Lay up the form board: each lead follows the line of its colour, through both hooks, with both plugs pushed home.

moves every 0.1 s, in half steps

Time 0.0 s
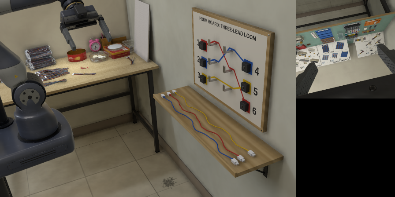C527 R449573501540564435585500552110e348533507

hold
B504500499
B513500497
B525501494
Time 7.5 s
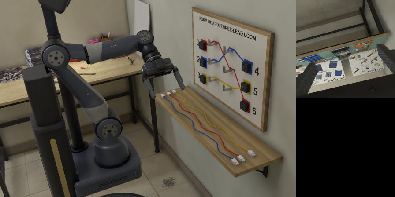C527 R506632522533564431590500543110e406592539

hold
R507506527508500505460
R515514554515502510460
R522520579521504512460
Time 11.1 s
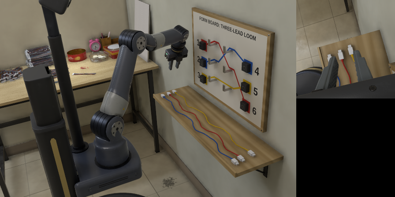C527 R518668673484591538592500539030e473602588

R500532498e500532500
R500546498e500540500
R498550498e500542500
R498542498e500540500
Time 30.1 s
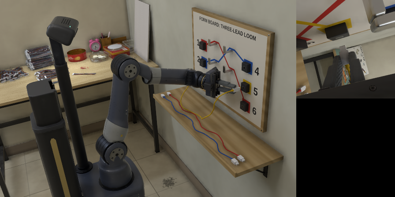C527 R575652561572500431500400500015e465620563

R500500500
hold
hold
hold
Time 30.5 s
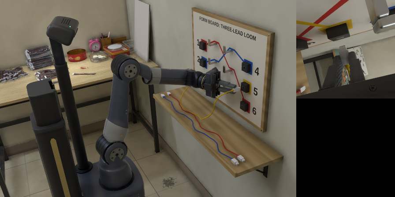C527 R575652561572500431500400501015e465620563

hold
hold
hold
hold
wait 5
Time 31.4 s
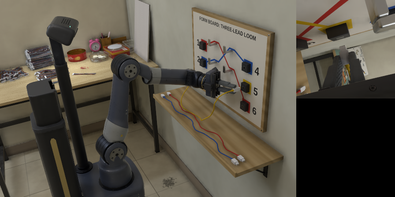C527 R575652561572500431500400501015e465620563

R508500501
R518500502502500498500
R520500504
R517500506
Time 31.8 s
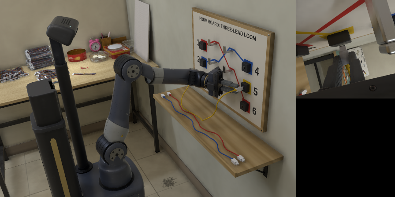C527 R578652562572500431499400500015e467621565

R517500506
R517498506
R521498506
R523500508
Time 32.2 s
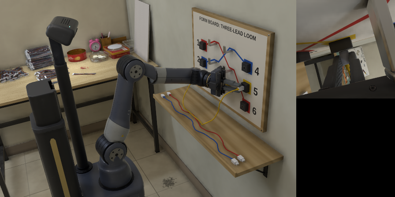C527 R581652563571500430499400499015e470622566

R519500506
hold
hold
R508500501
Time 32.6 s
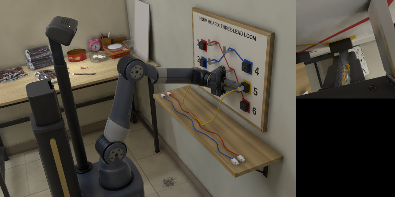C527 R581652563571500429499400499015e471623567

R500500498
R498500498
R498500498500498500515
hold
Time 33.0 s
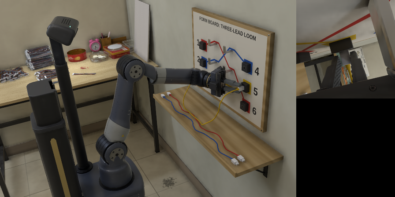C527 R581652563572499431499400500023e470622566

hold
hold
R496498502
R479498512
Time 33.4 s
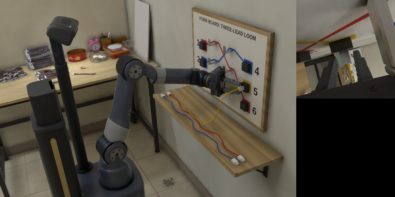C527 R580652563572500431499400500030e470622566

R462500522500498504496
R449506527497494514500
R443510526496488522500
R443516522495486528500
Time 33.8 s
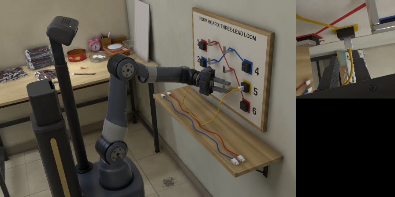C527 R569654569576507436511401502026e462619564

R446518517495484532500
R448522513494484534500
R451522511495484532500
R453524511495484532500
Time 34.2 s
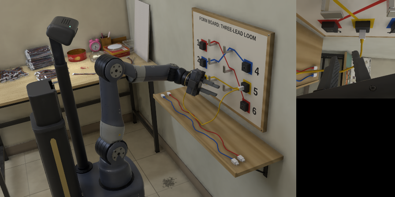C527 R559658572580521444531405509026e450616557

R451526507495484532500
R449530507495482532500
R451530505495482532500
R453530505495484532500
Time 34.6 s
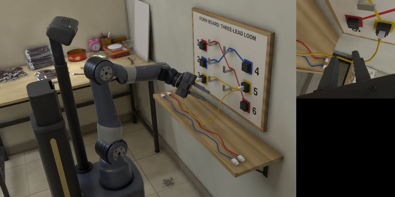C527 R549665574580538453550416518026e441615550

R453532505495484530500
R453534503495482532500
R456532501497482532500
R460534500497482532500
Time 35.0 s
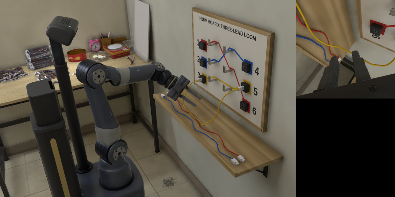C527 R538673575574556463567432530026e435615545

R464534500495482530500
R466534498495482530500
R470534499495482530500
R476532498495482530500
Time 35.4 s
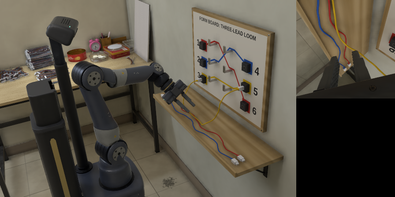C527 R531680575565570470575449543026e431616542

R484532498495482530500
R492528497495484528500
R498522498496486524500
R500512498499492514500
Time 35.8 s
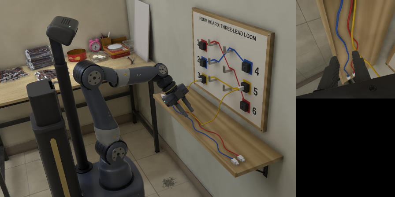C527 R529686575553580474578465553026e432616543

R500504498499498506500
hold
R500500498500500500500
R502502498
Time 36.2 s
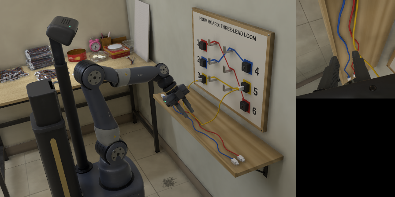C527 R529686575553581474578467553026e432616544

R514514499502506500500
R530528501504514500500
R544540501506520503500
R550546499506522503500
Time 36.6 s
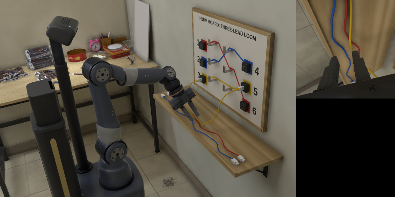C527 R536693575548583471584466543026e439615549

R543544494504516500500
R531538491502508500500
R521532490
R515526491
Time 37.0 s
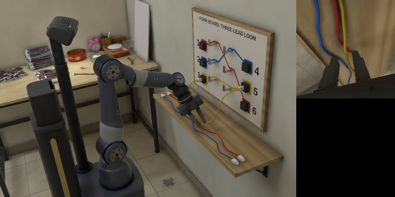C527 R543701573546583469586466538026e449616554

R507514495
hold
R500498498
R500498498500500500497
R500500500500500500497
